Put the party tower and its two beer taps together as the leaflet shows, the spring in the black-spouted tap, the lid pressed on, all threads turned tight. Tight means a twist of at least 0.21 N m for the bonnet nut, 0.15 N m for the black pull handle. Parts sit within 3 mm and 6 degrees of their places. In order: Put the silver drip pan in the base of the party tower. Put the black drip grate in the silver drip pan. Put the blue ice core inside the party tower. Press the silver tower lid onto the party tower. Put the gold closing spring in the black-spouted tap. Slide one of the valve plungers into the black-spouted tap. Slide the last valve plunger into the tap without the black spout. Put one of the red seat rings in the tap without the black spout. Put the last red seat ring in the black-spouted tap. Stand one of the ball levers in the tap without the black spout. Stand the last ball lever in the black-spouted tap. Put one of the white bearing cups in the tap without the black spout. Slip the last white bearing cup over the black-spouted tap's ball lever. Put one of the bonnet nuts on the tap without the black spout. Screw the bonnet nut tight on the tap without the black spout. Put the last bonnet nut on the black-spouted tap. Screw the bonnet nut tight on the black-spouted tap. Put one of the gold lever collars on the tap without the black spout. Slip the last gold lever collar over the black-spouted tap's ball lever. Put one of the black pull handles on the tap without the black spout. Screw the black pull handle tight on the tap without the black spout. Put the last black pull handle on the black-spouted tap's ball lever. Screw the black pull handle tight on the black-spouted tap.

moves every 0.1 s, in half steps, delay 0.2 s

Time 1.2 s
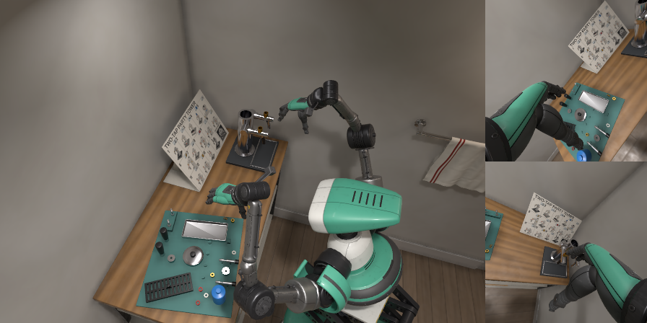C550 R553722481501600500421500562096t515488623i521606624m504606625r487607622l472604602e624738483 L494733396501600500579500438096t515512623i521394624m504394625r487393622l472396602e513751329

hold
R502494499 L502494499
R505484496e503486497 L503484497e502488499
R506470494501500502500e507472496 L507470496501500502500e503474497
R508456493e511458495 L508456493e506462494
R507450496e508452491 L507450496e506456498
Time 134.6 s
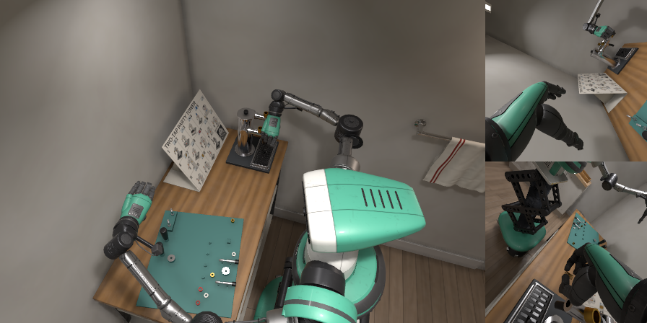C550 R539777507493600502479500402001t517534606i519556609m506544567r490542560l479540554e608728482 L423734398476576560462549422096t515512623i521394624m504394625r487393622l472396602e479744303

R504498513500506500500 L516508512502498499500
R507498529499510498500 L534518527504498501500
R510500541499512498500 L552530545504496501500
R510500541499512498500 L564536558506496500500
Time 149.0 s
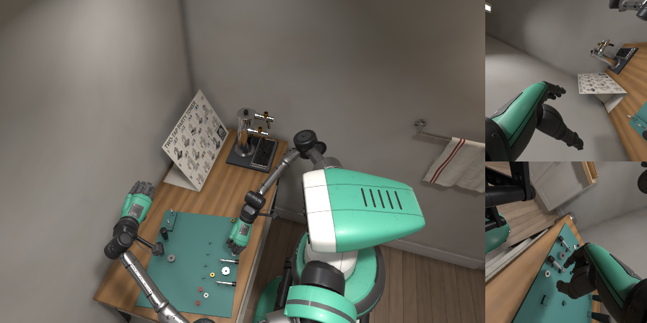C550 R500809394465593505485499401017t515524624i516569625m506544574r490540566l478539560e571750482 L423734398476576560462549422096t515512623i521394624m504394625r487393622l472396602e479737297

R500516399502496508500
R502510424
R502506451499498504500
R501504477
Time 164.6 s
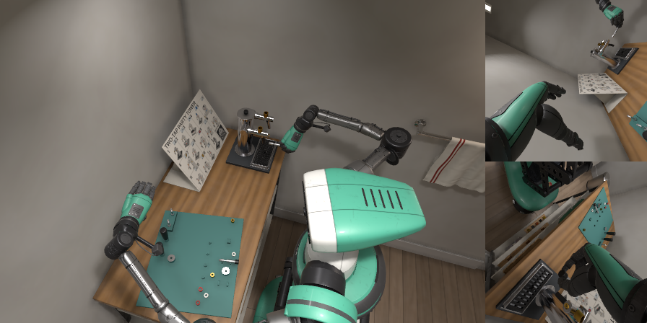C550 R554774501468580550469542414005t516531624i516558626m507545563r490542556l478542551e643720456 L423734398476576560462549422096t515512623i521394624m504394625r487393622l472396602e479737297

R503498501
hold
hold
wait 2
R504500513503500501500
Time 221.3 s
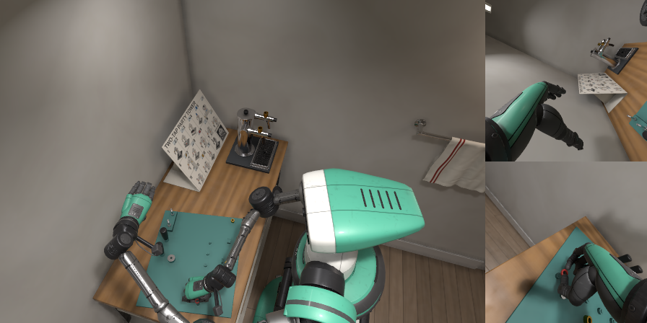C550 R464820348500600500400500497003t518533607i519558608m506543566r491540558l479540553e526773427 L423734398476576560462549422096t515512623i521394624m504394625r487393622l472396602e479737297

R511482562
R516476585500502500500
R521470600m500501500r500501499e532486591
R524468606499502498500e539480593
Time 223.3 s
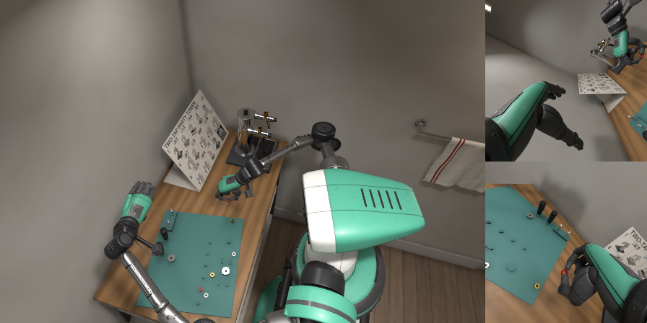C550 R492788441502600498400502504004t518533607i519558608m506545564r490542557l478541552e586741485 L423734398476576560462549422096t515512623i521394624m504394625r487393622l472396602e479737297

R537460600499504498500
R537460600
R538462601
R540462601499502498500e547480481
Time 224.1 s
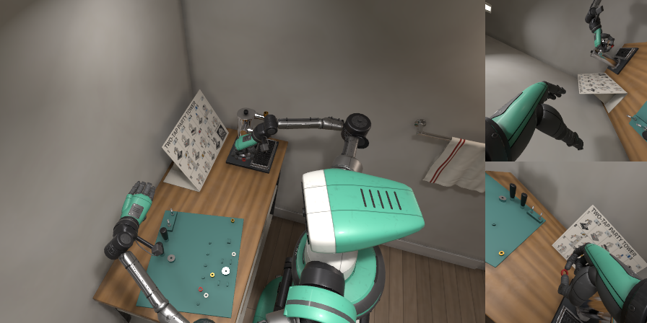C550 R508772482503600497400503508004t518533607i519558608m506545564r490542557l478541552e614724479 L423734398476576560462549422096t515512623i521394624m504394625r487393622l472396602e479737297

R538468601500504500500
R538470603
R540474603499502498500
R538476603499502498500
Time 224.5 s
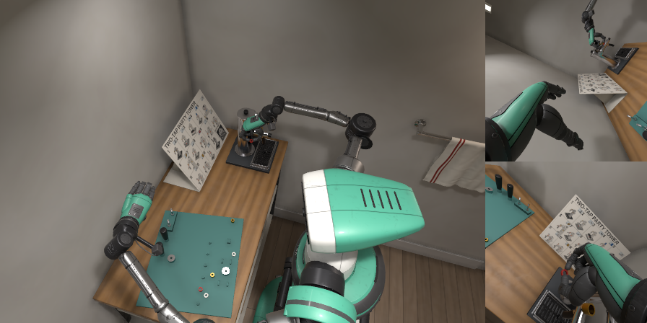C550 R516765503503600497401503510004t518533607i519558608m506545564r490542557l478541552e617723478 L423734398476576560462549422096t515512623i521394624m504394625r487393622l472396602e479737297

R538478603
R539482605502504499500
R539488605501504497500
R539494605
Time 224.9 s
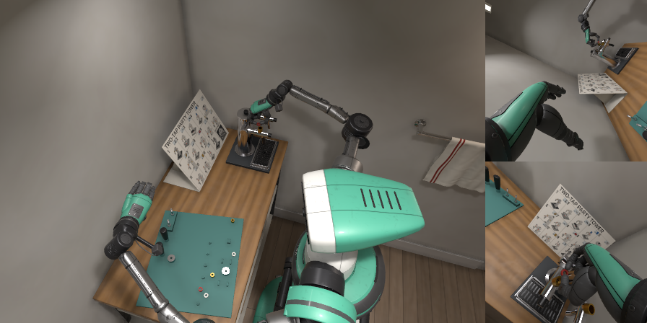C550 R523761522503600496401504511004t518533607i519558608m506545564r490542557l478541552e615724479 L423734398476576560462549422096t515512623i521394624m504394625r487393622l472396602e479737297

R534504596499502498500
R527512582
R519522555502502499500
R510526526
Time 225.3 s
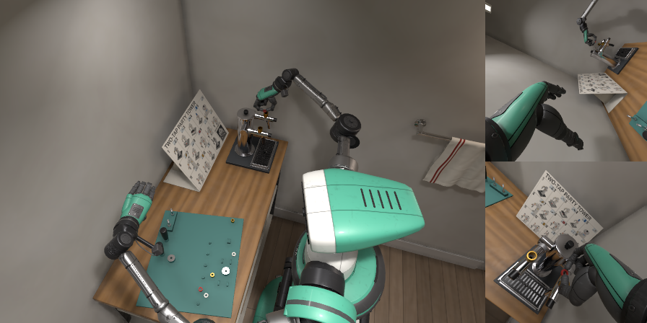C550 R531760545504600496401505513004t518533607i519558608m506545564r490542557l478541552e605728483 L423734398476576560462549422096t515512623i521394624m504394625r487393622l472396602e479737297

R504522507
R502514499
R500506500
hold
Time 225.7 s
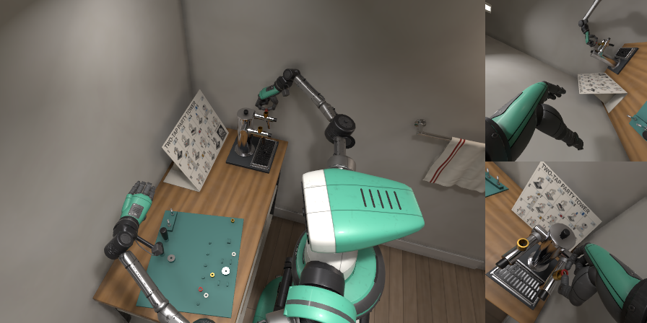C550 R533765550504600496401505513004t518533607i519558608m506545564r490542557l478541552e601730484 L423734398476576560462549422096t515512623i521394624m504394625r487393622l472396602e479737297

hold
hold
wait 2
R500502500
R500504500
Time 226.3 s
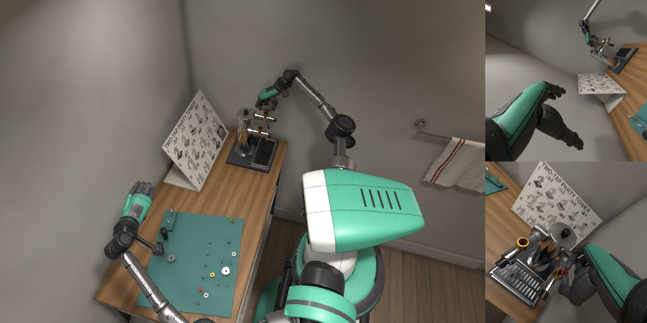C550 R533765551504600497401505514004t518533607i519558608m506545564r490542557l478541552e601730484 L423734398476576560462549422096t515512623i521394624m504394625r487393622l472396602e479737297

R500506500
R501506497
R501506497
R502506499
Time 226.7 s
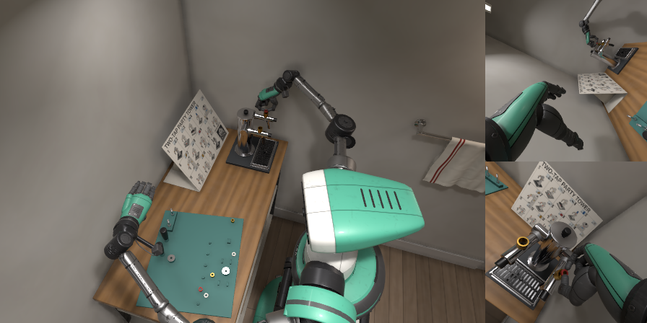C550 R533766551504600497401505514004t518533607i519558608m506545564r490542557l478541552e601730484 L423734398476576560462549422096t515512623i521394624m504394625r487393622l472396602e479737297

hold
hold
hold
hold
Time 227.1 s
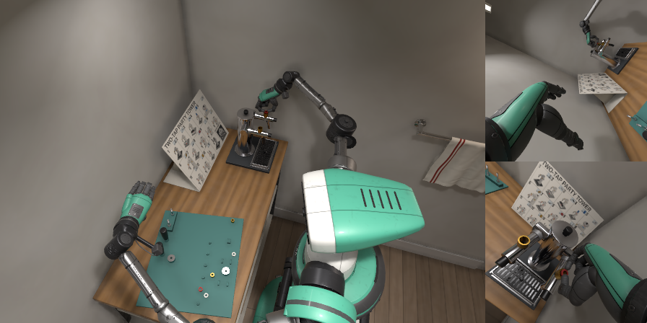C550 R533767550504600497401505514004t518533607i519558608m506545564r490542557l478541552e602730484 L423734398476576560462549422096t515512623i521394624m504394625r487393622l472396602e479737297

hold
R500500500
R498502501
R498504501
R500504500
R500504500
hold
R502502499
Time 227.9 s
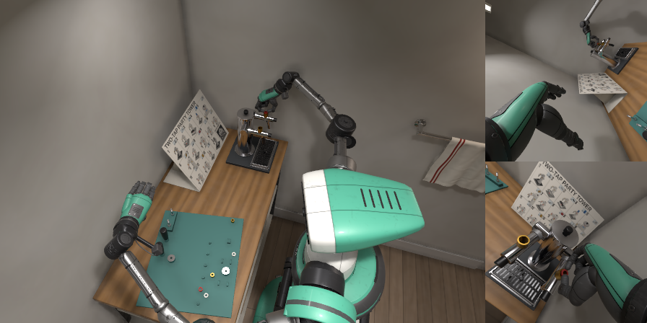C550 R533768551504600497401505514004t518533607i519558608m506545564r490542557l478541552e602730484 L423734398476576560462549422096t515512623i521394624m504394625r487393622l472396602e479737297

hold
R502502499
R500502500
hold
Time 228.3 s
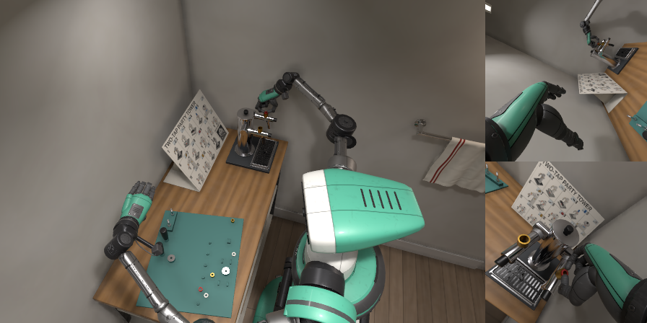C550 R533768551504600497401505514004t518533607i519558608m506545564r490542557l478541552e602730484 L423734398476576560462549422096t515512623i521394624m504394625r487393622l472396602e479737297

hold
Rt500502498i500498499
Rt500500499i500500501
Rt500499500i500501500
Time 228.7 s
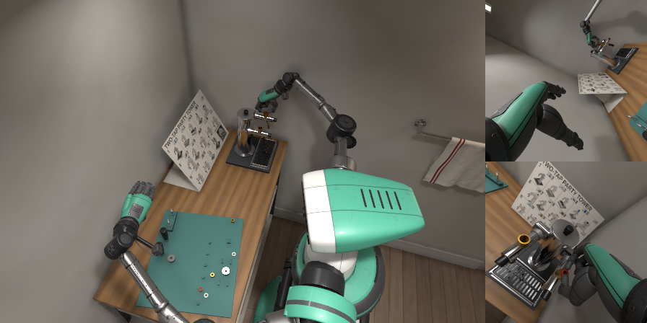C550 R533769550504600497401504514004t518533607i519558608m506545564r490542557l478541552e602730484 L423734398476576560462549422096t515512623i521394624m504394625r487393622l472396602e479737297

Rt500498500i500502500
Rt500497500i500503500
Rt500496500i500504500
Rt499493501i498511500m500499504r500498502l500499502
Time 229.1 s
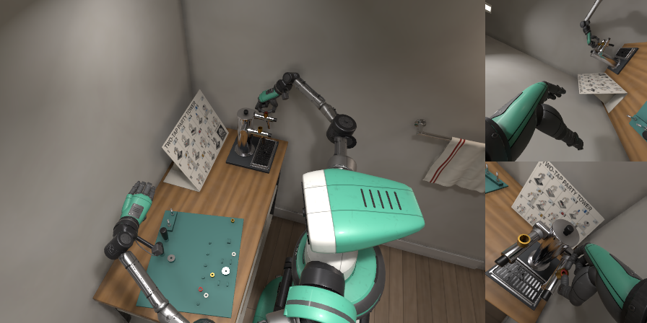C550 R533769551504600497401505514005t518532607i519558608m506545564r490542557l478541552e602730484 L423734398476576560462549422096t515512623i521394624m504394625r487393622l472396602e479737297

Rt500496500i498511500m500500506r500498506l500500503
Ri498507500m500500506l500500504
Ri500501500m500500506l500500503
R499488498i500498500m500499505r500500502
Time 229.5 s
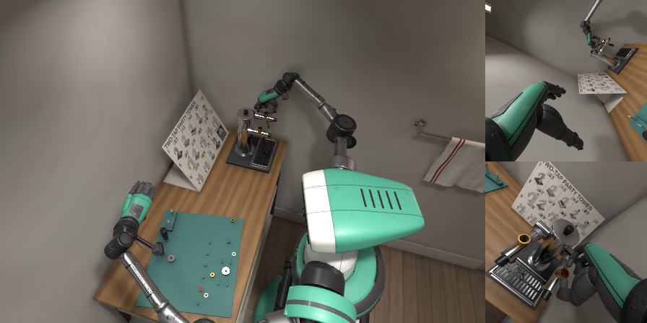C550 R533769551504600497401505514014t517526607i518566607m506544566r490541558l478541553e602730484 L423734398476576560462549422096t515512623i521394624m504394625r487393622l472396602e479737297

R499470496r500500502l500500502
R494458479r500500502
R483462451r500500502l500500501
R474470424r500500502l501498502
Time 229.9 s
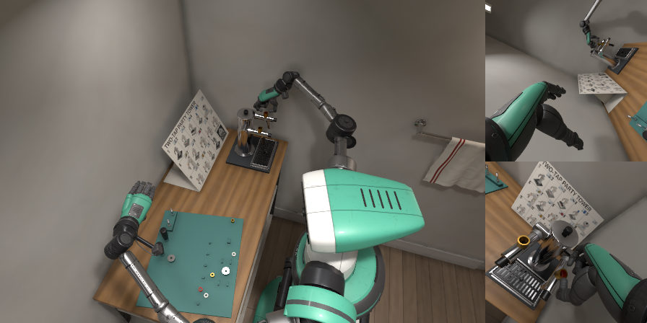C550 R533766550504600497401504514015t518525607i517568607m506544574r490540563l478541557e602730484 L423734398476576560462549422096t515512623i521394624m504394625r487393622l472396602e479737297

R468484403e555482481
R463496394l500499501
R459504393501500502500l500500501
R459512395
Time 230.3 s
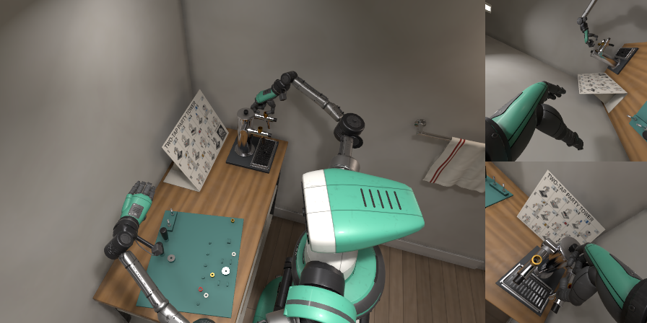C550 R528760537505600497401505514015t518526607i517568607m506543574r490540566l479539559e610726481 L423734398476576560462549422096t515512623i521394624m504394625r487393622l472396602e479737297

R459518395
R459520395
R459522395499500503500
R459524395
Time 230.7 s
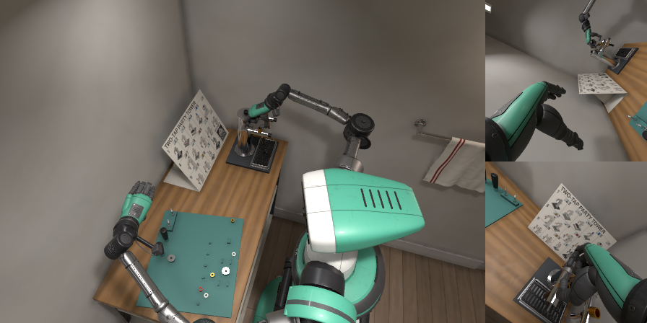C550 R521762518504600498401504514015t518526607i517568607m506543574r490540566l478539560e616723478 L423734398476576560462549422096t515512623i521394624m504394625r487393622l472396602e479737297

R460528397
R460530397
R460532397501500502500
R459532400
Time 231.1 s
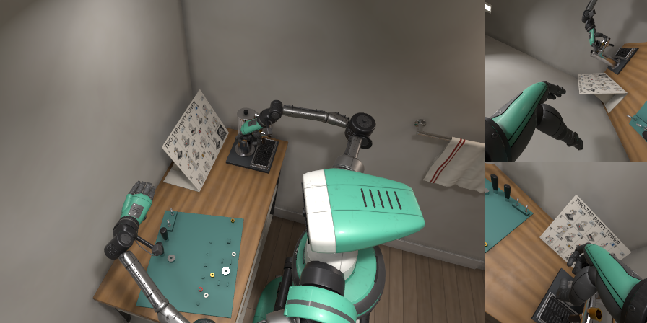C550 R511768493503600498401504514015t518526607i517568607m506543574r490540566l478539560e617722478 L423734398476576560462549422096t515512623i521394624m504394625r487393622l472396602e479737297

R459534400
R460534399
R460536399
R460536399
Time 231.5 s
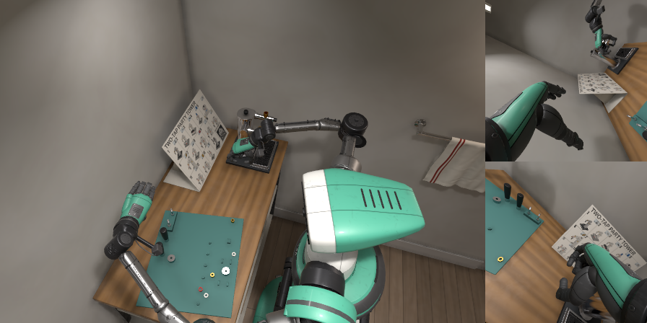C550 R503775473503600498401503514015t518526607i517568607m506543574r490540566l478539560e610725481 L423734398476576560462549422096t515512623i521394624m504394625r487393622l472396602e479737297

R462536399501500502500
R462536399
R464538398e410558501
R464538398e403556492
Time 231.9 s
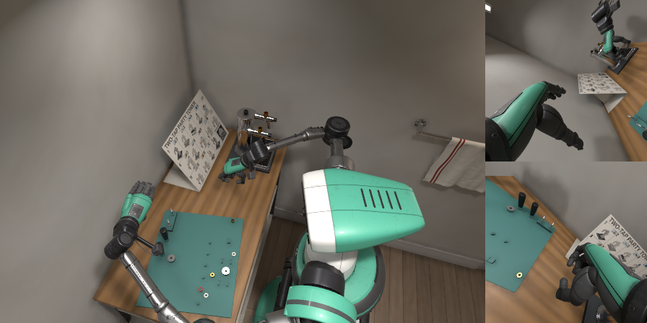C550 R496781455503600498401503514015t518526607i517568607m506543574r490540566l478539560e596735485 L423734398476576560462549422096t515512623i521394624m504394625r487393622l472396602e479737297

R466538397
R466538397501500502500
R469540399
R469540399
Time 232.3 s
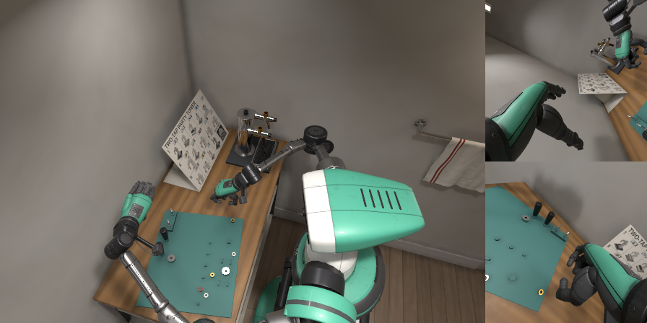C550 R488789434502600499401502514015t518526607i517568607m506543574r490540566l478539560e576747484 L423734398476576560462549422096t515512623i521394624m504394625r487393622l472396602e479737297

R471540398
R473542398e417546440
R474542397501500502500e421540434
R474542397e428538430
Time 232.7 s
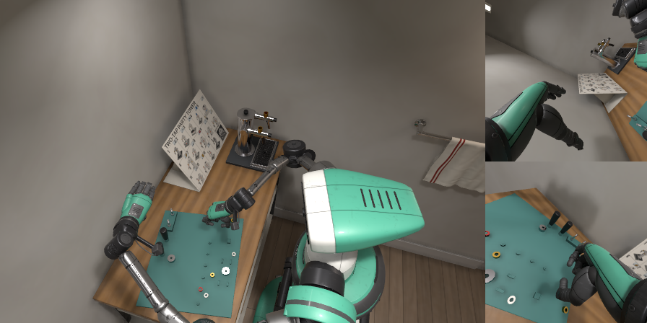C550 R480798410502600499401502514015t518526607i517568607m506543574r490540566l478539560e557759475 L423734398476576560462549422096t515512623i521394624m504394625r487393622l472396602e479737297

R474542397e437538423
R477544398e444534419
R479544398501500502500e449530415
R480544402e455526415
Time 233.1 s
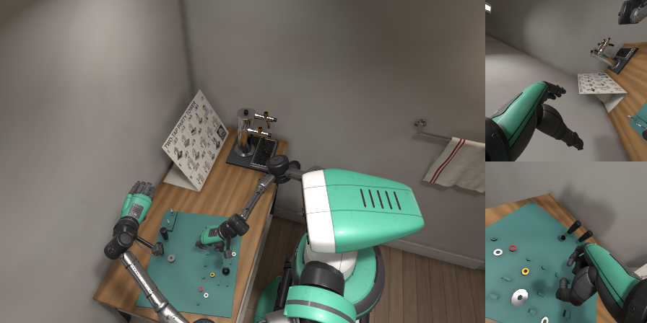C550 R475807389501600499401501514015t518526607i517568607m506543574r490540566l478539560e542767460 L423734398476576560462549422096t515512623i521394624m504394625r487393622l472396602e479737297

R481542405
R487536423
R492526446
R495514470
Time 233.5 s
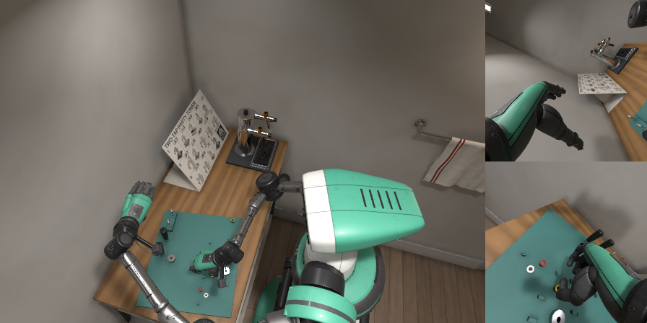C550 R470816369501600500401501514015t518526607i517568607m506543574r490540566l478539560e532773443 L423734398476576560462549422096t515512623i521394624m504394625r487393622l472396602e479737297

R497506484
R500502492
hold
hold
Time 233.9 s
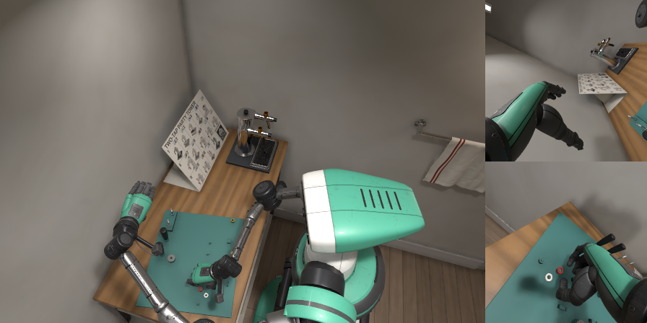C550 R469820361500600500401500514015t518526607i517568607m506543574r490540566l478539560e530775435 L423734398476576560462549422096t515512623i521394624m504394625r487393622l472396602e479737297

hold
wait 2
R490512501
R482524501
R484528501
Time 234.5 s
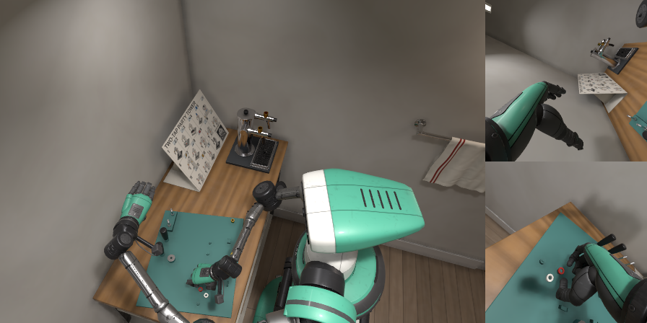C550 R469820360500600500401500514015t518526607i517568607m506543574r490540566l478539560e530775435 L423734398476576560462549422096t515512623i521394624m504394625r487393622l472396602e479737297

R492522500
R498514501
R500506500
R500502500
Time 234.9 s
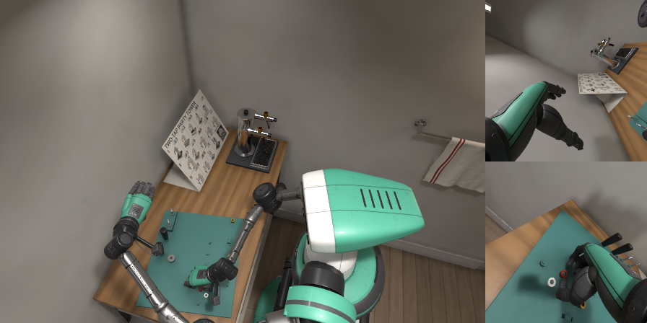C550 R466825361500600500401501514015t518526607i517568607m506543574r490540566l478539560e530776434 L423734398476576560462549422096t515512623i521394624m504394625r487393622l472396602e479737297

hold
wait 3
Rt500505500i501495501
hold
Ri501495500
